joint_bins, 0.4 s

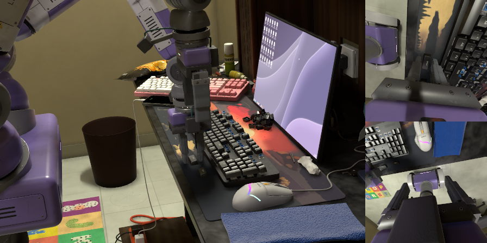R joints -30 30 -14 106 -16 51 28, 429 -70 226, 0 0 -100, 0 -100 0, 94. L joints 3 52 0 105 -45 29 -52, 454 167 18, 0 0 -100, 100 1 0, 27. Torso joints 204. Camera 221 -1168 608, 15 93 -35, 98 -19 -8

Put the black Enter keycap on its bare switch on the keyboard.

128 128 128 128 128 128 128 255 128 124 129 129 129 131 127 75 128
